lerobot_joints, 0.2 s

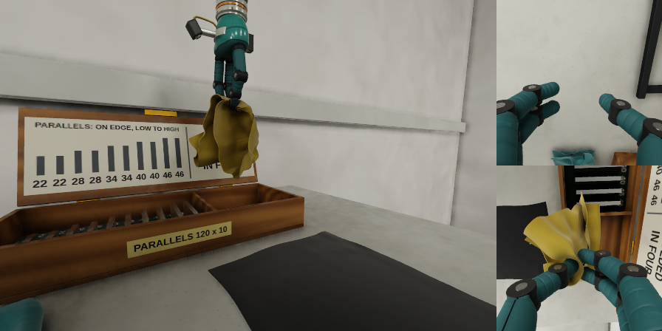R joints 134 62 -99 73 118 -94 36, 563 -225 275, 3 1 -100, 100 0 3, 0, tips 0 -9 146, 12 6 147, -12 6 146. L joints 139 104 -120 114 -74 82 31, 404 404 146, 1 0 -100, 100 1 1, 44, tips 0 31 146, 12 -30 147, -12 -30 146. Torso joints 441. Base. Head -30 6. Camera 184 -46 193, 86 -50 -10, -50 -87 0
{"right_j1.pos": 133.9, "right_j2.pos": 62.2, "right_j3.pos": -98.8, "right_j4.pos": 72.9, "right_j5.pos": 118.2, "right_j6.pos": -94.1, "right_j7.pos": 36.5, "right_grip.pos": 0, "right_thumb_x.pos": 0.0, "right_thumb_y.pos": -9.1, "right_thumb_z.pos": 145.7, "right_index_x.pos": 11.5, "right_index_y.pos": 6.4, "right_index_z.pos": 146.7, "right_middle_x.pos": -11.5, "right_middle_y.pos": 6.5, "right_middle_z.pos": 146.5, "left_j1.pos": 139.4, "left_j2.pos": 104.0, "left_j3.pos": -120.2, "left_j4.pos": 113.8, "left_j5.pos": -74.2, "left_j6.pos": 82.1, "left_j7.pos": 31.4, "left_grip.pos": 35, "left_thumb_x.pos": 0.0, "left_thumb_y.pos": 31.1, "left_thumb_z.pos": 145.6, "left_index_x.pos": 11.5, "left_index_y.pos": -29.9, "left_index_z.pos": 146.8, "left_middle_x.pos": -11.5, "left_middle_y.pos": -29.8, "left_middle_z.pos": 146.5, "t1.pos": 440.7, "forward.pos": 0.0, "left.pos": 0.0, "turn_left.pos": 0.0, "pan.pos": -30.1, "tilt.pos": 6.0}

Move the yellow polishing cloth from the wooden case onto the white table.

{"right_j1.pos": 134.5, "right_j2.pos": 62.2, "right_j3.pos": -97.7, "right_j4.pos": 78.7, "right_j5.pos": 118.8, "right_j6.pos": -92.8, "right_j7.pos": 42.2, "right_grip.pos": 0, "right_thumb_x.pos": 0.0, "right_thumb_y.pos": 0.7, "right_thumb_z.pos": 141.1, "right_index_x.pos": 11.5, "right_index_y.pos": -1.5, "right_index_z.pos": 143.3, "right_middle_x.pos": -11.5, "right_middle_y.pos": -0.5, "right_middle_z.pos": 143.5, "left_j1.pos": 139.4, "left_j2.pos": 104.0, "left_j3.pos": -120.2, "left_j4.pos": 113.8, "left_j5.pos": -74.2, "left_j6.pos": 82.1, "left_j7.pos": 31.4, "left_grip.pos": 35, "left_thumb_x.pos": 0.0, "left_thumb_y.pos": 31.2, "left_thumb_z.pos": 145.6, "left_index_x.pos": 11.5, "left_index_y.pos": -29.6, "left_index_z.pos": 146.8, "left_middle_x.pos": -11.5, "left_middle_y.pos": -29.9, "left_middle_z.pos": 146.4, "t1.pos": 440.7, "forward.pos": 0.0, "left.pos": 0.1, "turn_left.pos": 0.0, "pan.pos": -30.1, "tilt.pos": 6.0}
